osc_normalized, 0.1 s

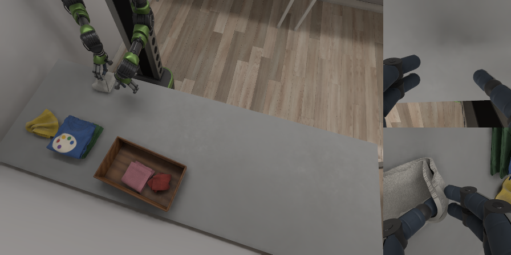R 405 3 887, 65 -7 -76, 75 -8 65, 2, tips 0 -13 147, 12 5 147, -12 6 147. L 420 201 876, 0 0 -100, -14 -99 0, 60, tips 0 39 146, 12 -38 147, -12 -38 147. Base. Camera 894 734 1835, -33 -9 -94, -28 96 1

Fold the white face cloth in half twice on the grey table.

[-0.029, 0.000, -0.015, -0.003, -0.028, -0.001, 1.00, 0.000, 0.000, 0.000, 0.000, 0.000, 0.000, 0.000, 0.000, 0.000, 0.000, 0.000, 0.000, 0.000, 0.000, 0.000, 0.05, 0.000, 0.000, 0.000, 0.000, 0.000, 0.000, 0.000, 0.000, 0.000, 0.000, 0.000, 0.000]
